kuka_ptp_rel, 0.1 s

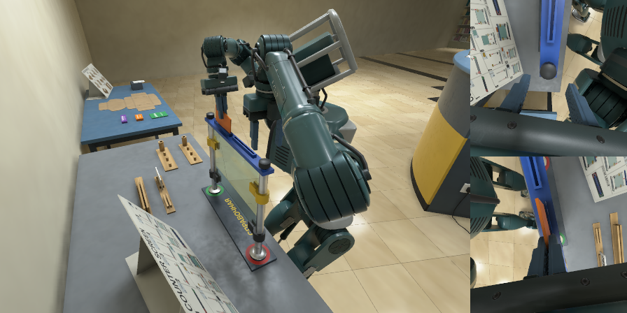R joints 142 29 -99 101 145 -89 141, 315 -45 425, -8 19 -98, 93 37 0, 3. L joints 137 52 -75 120 147 -115 -172, 217 199 445, -1 0 -100, -98 -22 1, 54. Torso joints 362. Base. Camera 340 710 721, -7 -85 -52, -100 9 0

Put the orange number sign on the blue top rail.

R: PTP_REL {A1 -0.25, A2 0.36, A3 0.08, A4 0.20, A5 0.07, A6 0.40, A7 -0.05}
R: GRIP(0.0)
L: PTP_REL {A1 0.00, A2 0.07, A3 0.02, A4 0.03, A5 0.01, A6 -0.02, A7 -0.02}
